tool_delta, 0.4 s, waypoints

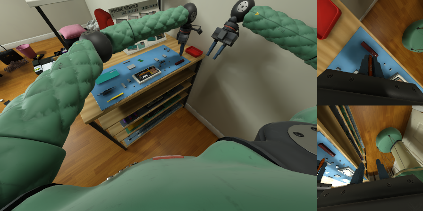R 302 347 572, -40 86 -31, 62 0 -79, 34. L 158 411 718, 0 100 0, -36 0 -93, 12. Base. Camera 504, 0 83 55, 100 0 0

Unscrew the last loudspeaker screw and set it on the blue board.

R500500500 L500500514500500500488 B500501499
